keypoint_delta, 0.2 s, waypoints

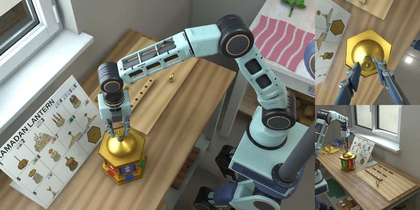R -126 985 602, 0 100 0, 98 0 19, 37. Base. Camera 1242, 1 81 59, 100 -1 0

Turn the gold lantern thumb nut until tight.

R500500500505500486495500514 B500500500
